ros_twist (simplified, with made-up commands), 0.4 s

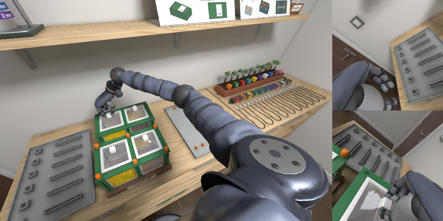R 657 -96 232, 0 0 -100, 28 96 0, 7, tips 15 31 124, 15 62 125, 7 45 63, -10 43 55, -22 42 50. L 420 370 351, 0 0 -100, -100 0 0, 18, tips 15 -30 124, 24 -63 125, 6 -64 126, -10 -40 66, -22 -39 59. Base. Head -38 44. Camera 115 -51 693, 57 -45 -69, -62 -78 0

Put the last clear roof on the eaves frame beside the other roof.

right_twist: {linear: {x: 0.000, y: 0.000, z: 0.000}, angular: {x: 0.00, y: 0.00, z: 0.00}}
right_gripper: {position: 0.015}
right_thumb: {thumb_x: -0.004, thumb_y: -0.039, thumb_z: 0.008}
right_index: {index_x: -0.003, index_y: 0.038, index_z: 0.008}
right_middle: {middle_x: 0.000, middle_y: -0.001, middle_z: 0.004}
right_ring: {ring_x: 0.000, ring_y: 0.000, ring_z: 0.000}
right_little: {little_x: 0.000, little_y: 0.000, little_z: 0.000}
left_twist: {linear: {x: 0.000, y: 0.000, z: 0.000}, angular: {x: 0.00, y: 0.00, z: 0.00}}
left_gripper: {position: 0.018}
left_thumb: {thumb_x: 0.000, thumb_y: 0.000, thumb_z: 0.000}
left_index: {index_x: 0.000, index_y: 0.000, index_z: 0.000}
left_middle: {middle_x: 0.000, middle_y: 0.000, middle_z: 0.000}
left_ring: {ring_x: 0.000, ring_y: 0.000, ring_z: 0.000}
left_little: {little_x: 0.000, little_y: 0.000, little_z: 0.000}
cmd_vel: {linear: {x: 0.000, y: 0.000}, angular: {z: 0.000}}
head: {pan: 0.00, tilt: 0.00}
